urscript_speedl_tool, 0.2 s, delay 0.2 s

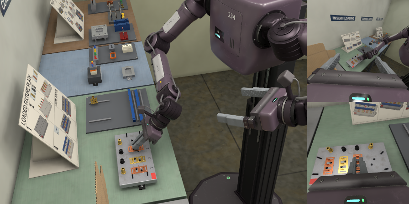R -136 940 975, -68 72 -10, -15 0 99, 9. L 163 533 677, -74 29 61, 63 -3 78, 110. Base. Camera 991, -4 60 80, 100 7 0

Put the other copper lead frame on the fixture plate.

speedl(in_tool([-0.013, -0.002, 0.017, 0.00, -0.05, 0.00]), a=5) # right
rq_move(255) # right
speedl(in_tool([0.000, 0.000, 0.000, 0.00, 0.00, 0.00]), a=5) # left
rq_move(0) # left
set_base([0.000, 0.000, 0.00])
